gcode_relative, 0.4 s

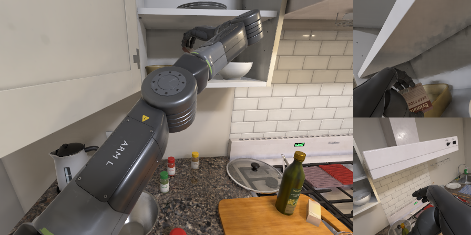R 428 -207 696, 32 78 -54, 94 -20 27, 96, tips 15 -12 123, 21 106 124, 4 106 125, -13 107 122, -28 104 102. L 619 429 634, 29 69 -66, 1 -69 -72, 58, tips 14 -11 125, 21 -80 125, 4 -87 125, -13 -86 122, -27 -82 109. Head 40 20. Camera 64 59 613, 72 60 -34, 64 -77 0

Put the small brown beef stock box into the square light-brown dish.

T1 G91 G1 X-0.1 Y-0.4 Z0.0
T2 G91 G1 X7.3 Y30.7 Z9.4 A3.9 B-5.6 C0.2 S42.6
